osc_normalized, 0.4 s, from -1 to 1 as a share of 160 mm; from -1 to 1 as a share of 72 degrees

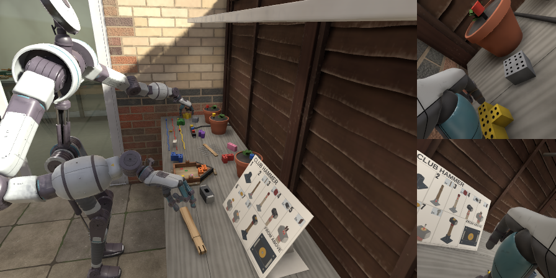R 518 -599 950, 37 -28 -88, 76 -46 47, 36, tips 22 19 153, 22 96 155, 8 54 93. L 702 866 801, 2 25 -97, -100 -1 -2, 60, tips 21 -3 153, 21 -113 155, 9 -54 93. Base. Camera 453 -1340 1571, 19 89 -42, 98 -20 2

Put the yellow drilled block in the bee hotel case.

[0.000, 0.000, 0.000, 0.000, 0.000, 0.000, 0.40, 0.000, 0.000, 0.000, 0.000, 0.000, 0.000, 0.000, 0.000, 0.000, 0.000, 0.000, 0.000, 0.000, 0.000, 0.000, 0.13, 0.002, -0.038, 0.000, -0.003, 0.042, -0.002, 0.000, 0.000, 0.000, 0.000, 0.000, 0.000]
